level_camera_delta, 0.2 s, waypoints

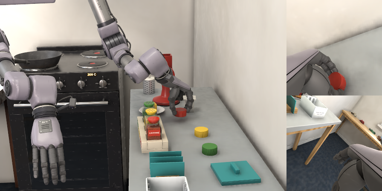R -244 492 947, 0 100 0, 28 0 -96, 96, tips 15 -12 123, 26 105 124, 5 106 125, -16 106 122, -40 102 103. L 122 471 1332, 0 100 0, -84 0 -54, 38, tips 15 -22 124, 23 -74 125, 5 -76 125, -11 -40 63, -27 -37 57. Base. Camera 1352, -1 30 96, 100 2 0

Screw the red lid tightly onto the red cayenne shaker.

R500500499 L482474461500500500485t501489498i499507499m500508498r500500498l500500498 B500500500
